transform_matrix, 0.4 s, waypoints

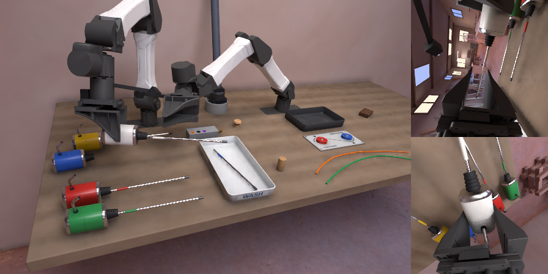R 370 -427 141, 33 -11 -94, 89 -29 35, 51. L 345 -306 160, 95 -31 -8, -7 4 -100, 30. Camera 1017 -463 520, -79 33 -51, 34 94 7
right matrix: 0.309 0.893 0.327 0.370 0.951 -0.289 -0.110 -0.427 -0.004 0.345 -0.938 0.141; gripper: 0.051
left matrix: -0.314 -0.074 0.947 0.345 -0.949 0.039 -0.311 -0.306 -0.014 -0.996 -0.083 0.160; gripper: 0.030

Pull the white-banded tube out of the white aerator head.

right matrix: 0.315 0.886 0.339 0.371 0.949 -0.293 -0.114 -0.423 -0.002 0.358 -0.934 0.142; gripper: 0.046
left matrix: -0.314 -0.074 0.947 0.346 -0.949 0.039 -0.311 -0.312 -0.014 -0.996 -0.083 0.159; gripper: 0.029
